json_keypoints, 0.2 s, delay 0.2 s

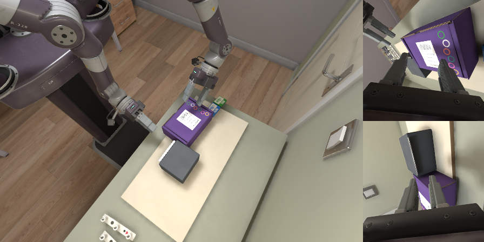R 401 14 110, 89 -5 -44, -44 2 -90, 24. L 478 191 147, -6 -70 -71, 64 52 -57, 60. Base. Camera 681 -163 777, -27 36 -89, 83 55 -3
{"right": {"points": [294.1, 20.7, 163.2, 411.2, 14.0, 129.8, 391.7, 15.0, 90.3]}, "left": {"points": [485.7, 275.4, 232.1, 503.6, 211.9, 124.2, 452.5, 170.5, 169.7]}, "base": [0.0, 0.0, 0.000]}

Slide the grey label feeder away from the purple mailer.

{"right": {"points": [334.3, -15.9, 109.2, 456.1, -19.8, 113.7, 449.7, -19.8, 70.0]}, "left": {"points": [498.4, 301.0, 229.2, 528.2, 224.9, 132.6, 453.2, 208.8, 155.4]}, "base": [-0.1, 0.0, 0.000]}
